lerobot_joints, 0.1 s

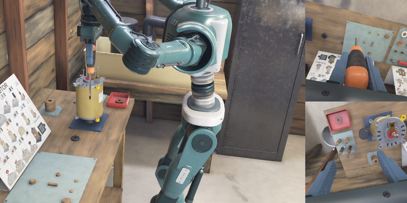R joints 111 43 -91 97 107 -102 55, 456 -198 440, -1 -1 -100, 0 100 -1, 75. L joints 110 65 -83 112 107 -110 50, 383 299 452, 1 1 -100, 1 100 1, 29. Torso joints 483. Base. Camera 61 1547 921, 7 -90 -43, -99 -11 7
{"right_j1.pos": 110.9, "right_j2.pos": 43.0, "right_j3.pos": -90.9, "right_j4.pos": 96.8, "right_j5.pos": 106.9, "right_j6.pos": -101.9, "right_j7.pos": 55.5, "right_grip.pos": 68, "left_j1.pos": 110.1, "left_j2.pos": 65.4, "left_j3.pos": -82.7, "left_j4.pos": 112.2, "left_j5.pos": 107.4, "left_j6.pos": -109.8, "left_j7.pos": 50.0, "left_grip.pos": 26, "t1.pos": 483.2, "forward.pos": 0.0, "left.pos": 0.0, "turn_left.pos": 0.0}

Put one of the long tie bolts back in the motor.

{"right_j1.pos": 110.9, "right_j2.pos": 42.8, "right_j3.pos": -90.9, "right_j4.pos": 96.6, "right_j5.pos": 106.9, "right_j6.pos": -101.9, "right_j7.pos": 55.5, "right_grip.pos": 68, "left_j1.pos": 110.1, "left_j2.pos": 65.4, "left_j3.pos": -82.7, "left_j4.pos": 112.1, "left_j5.pos": 107.4, "left_j6.pos": -109.8, "left_j7.pos": 49.8, "left_grip.pos": 1, "t1.pos": 483.3, "forward.pos": 0.2, "left.pos": -27.0, "turn_left.pos": 0.0}
